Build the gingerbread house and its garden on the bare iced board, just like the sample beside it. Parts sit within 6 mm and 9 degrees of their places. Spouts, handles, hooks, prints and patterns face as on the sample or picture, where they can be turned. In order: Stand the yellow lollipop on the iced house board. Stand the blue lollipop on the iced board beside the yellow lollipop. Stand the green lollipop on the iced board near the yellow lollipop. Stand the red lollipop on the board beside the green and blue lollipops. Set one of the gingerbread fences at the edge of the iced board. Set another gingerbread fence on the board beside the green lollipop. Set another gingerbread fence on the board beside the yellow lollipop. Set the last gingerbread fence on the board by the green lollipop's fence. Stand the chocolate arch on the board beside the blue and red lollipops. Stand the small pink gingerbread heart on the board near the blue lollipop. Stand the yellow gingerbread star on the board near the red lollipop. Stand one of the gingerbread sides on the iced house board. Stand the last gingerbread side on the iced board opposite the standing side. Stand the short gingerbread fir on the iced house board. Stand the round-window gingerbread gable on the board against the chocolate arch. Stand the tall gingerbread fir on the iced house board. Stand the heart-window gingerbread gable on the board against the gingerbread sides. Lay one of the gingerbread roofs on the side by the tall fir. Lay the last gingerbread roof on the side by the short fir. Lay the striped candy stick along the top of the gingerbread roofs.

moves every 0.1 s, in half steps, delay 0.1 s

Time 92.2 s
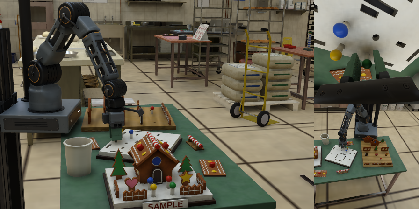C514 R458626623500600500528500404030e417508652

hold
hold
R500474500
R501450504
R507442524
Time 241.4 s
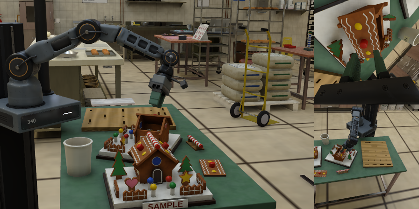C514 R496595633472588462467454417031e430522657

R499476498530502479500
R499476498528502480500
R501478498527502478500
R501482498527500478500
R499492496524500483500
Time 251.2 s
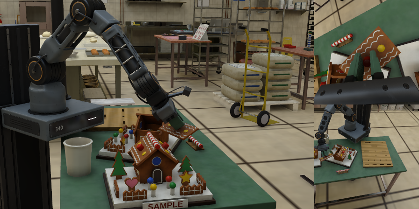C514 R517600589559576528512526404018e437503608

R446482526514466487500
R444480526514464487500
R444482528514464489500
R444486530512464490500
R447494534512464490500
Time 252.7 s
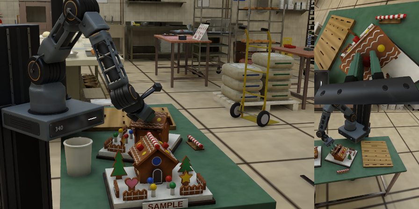C514 R492598608542553573567536435018e432502603

R501506506502502500500
R501508508
R502512510
R503512508
R502510502
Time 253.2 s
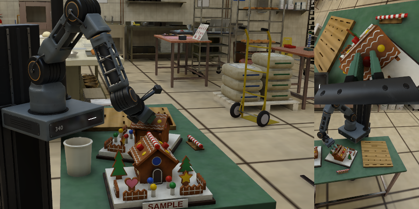C514 R492600610543553573566537434018e434503603

R500508498
R498508498
hold
R500502500
hold
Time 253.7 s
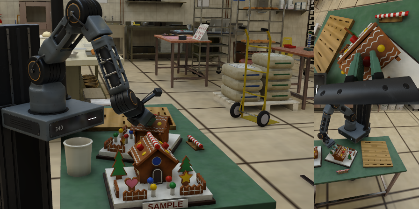C514 R492603610543553573566537434018e435505602

hold
R500500500500500500513
hold
hold
hold
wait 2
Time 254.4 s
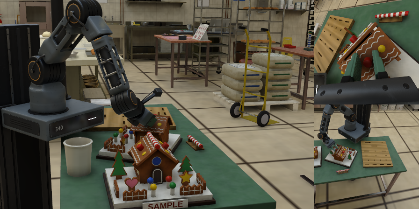C514 R492603610543553573566537434031e435505602

hold
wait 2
R493482481498502500500
R489466463498506502500
R502466457495516507500
R524478463494526509500
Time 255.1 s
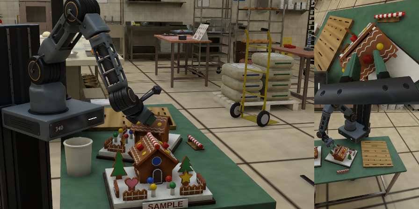C514 R491599607544554572564537433031e432503602

R540492475490532512500
R545500482490534514495
R546504486490536514500
R547504488492536514500
R547504490492536514500
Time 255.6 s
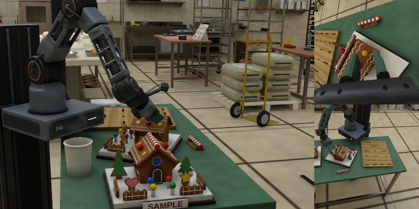C514 R500597600555564553539537416031e431499606

R547506490493534516500
R545506490493534516500
R543506492493534516500
R542506495495534517500
R540506499495534517500
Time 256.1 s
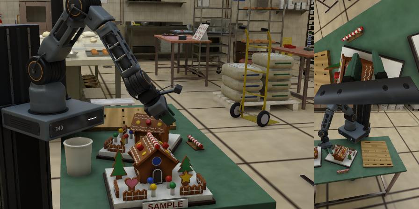C514 R512599597559575531506534406026e434499612

R539506501495534517500
R536506506497534517500
R534506510497536519500
R533506512499536518500
R530506519499534518500
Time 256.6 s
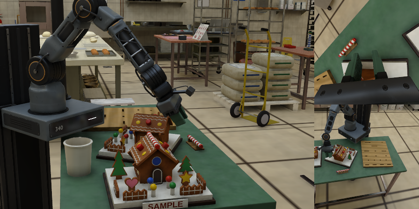C514 R522601598551585510471528408026e439501617

R526506522500534520500
R523504526502536520500
R522506531502536520500
R519506539504534520500
R516508544504534520500
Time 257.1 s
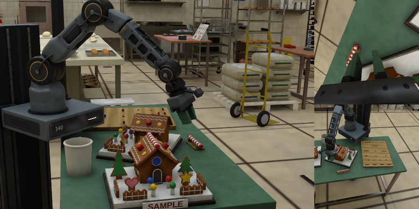C514 R529602604537593497441521422026e445505623

R513508549505534519500
R513510550505534519500
R513516552507534519500
R515522552509534519500
R516530554509532517500
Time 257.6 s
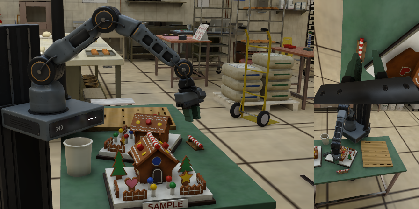C514 R533605617518598493417511445026e453511630

R513540552511530516500
R513556549511528516500
R511568539508524513500
R507570527505514507500
R504558513505508503500
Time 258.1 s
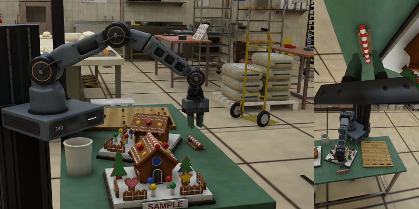C514 R537617630501600498405501469026e462526634

R503534504
R500512500
hold
hold
R500506498500498500500
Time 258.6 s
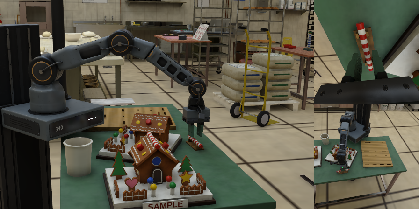C514 R537625632500600500404500472026e464532635

R500514498500498500495
R500522500
R500524500
R500522500
R500518500500500500495
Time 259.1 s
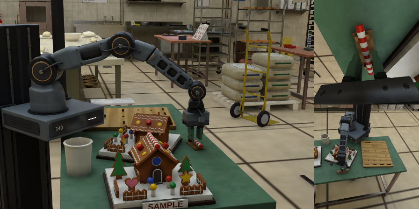C514 R537629632500600500404500472021e465535635

R500514500
R500508500500500500495
R500502500
R500502500500500500496
hold
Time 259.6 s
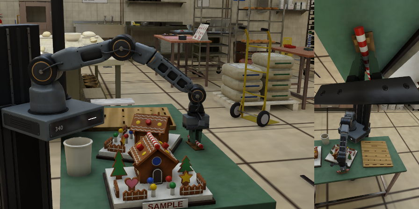C514 R537632632500600500404500472013e466537635

R500502500500500500496
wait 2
R496474499500496500500
R489446496500492500500
R478426492500486498500
R466424490500480500500
R455424488498472500500
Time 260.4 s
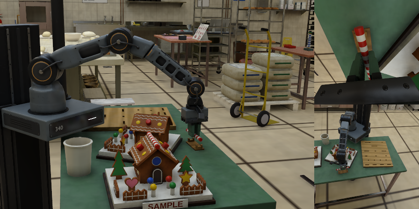C514 R535623631500600500406501466013e463528634

R447428485498466502500
R442434484500462502500
R442440482500462502500
R440446482500462500500
R440448482500462500500
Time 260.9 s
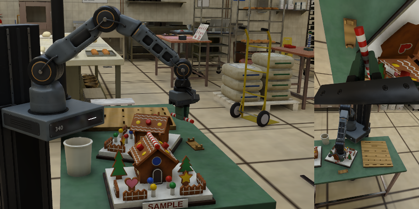C514 R522605627500600500420500440013e450508633

R440452482498462502500
R442456482498460502500
R442464482500460502500
R442470482500462500500
R442484482500462500500
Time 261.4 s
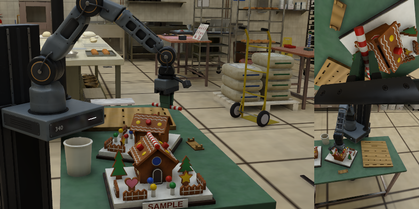C514 R506593622500600500446500416013e436495632

R444500484498464500500
R459524489498474502500
R477540494500484502500
R489534496
hold
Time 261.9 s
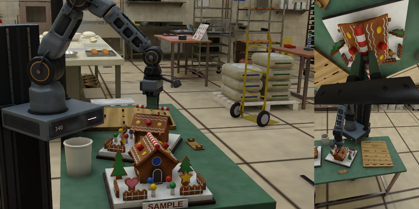C514 R494595619500600500471500404013e430491631

hold
hold
hold
hold
R500504502
R502508502
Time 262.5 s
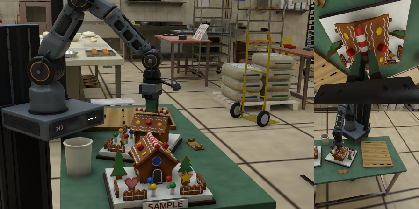C514 R494597619500600500471500404013e430492630

R500512502
R500512500
R500510500
R500508500
hold
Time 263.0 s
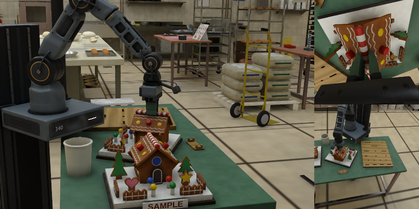C514 R494599619500600500471500404013e432493630

R500502500
hold
hold
R500500498500500500513
hold
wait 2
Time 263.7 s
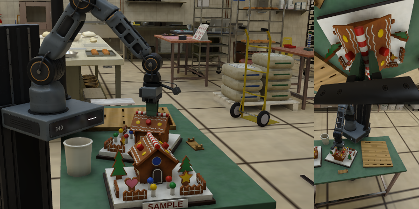C514 R494600619500600500471500404013e432493630

hold
hold
hold
hold
R496476501
R488450502
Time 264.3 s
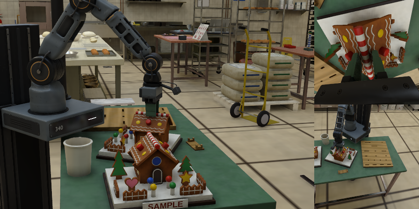C514 R494600619500600500471500404026e432493630

R470434505
R455434508
R445438510
R441444511
R447456509
